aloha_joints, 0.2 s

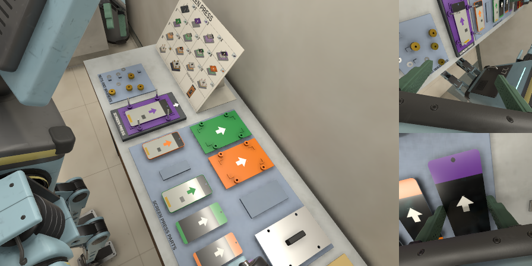R joints 124 95 -101 101 -92 84 14, 380 -584 866, 0 0 -100, -13 -99 0, 72. L joints 127 58 -85 85 142 -95 -4, 485 263 1069, -30 -69 -66, -50 -48 72, 110. Torso joints 380. Base. Camera 219 -501 1631, 39 39 -83, 81 -58 10
[2.218, 1.014, -1.484, 1.489, 2.477, -1.655, -0.067, 1.00, 2.163, 1.650, -1.759, 1.755, -1.599, 1.469, 0.240, 0.66, 0.380, 0.000, 0.000, 0.000]

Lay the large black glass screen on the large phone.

[2.217, 1.014, -1.484, 1.489, 2.477, -1.655, -0.067, 1.00, 2.163, 1.650, -1.759, 1.755, -1.599, 1.469, 0.240, 0.64, 0.380, 0.000, 0.000, 0.000]
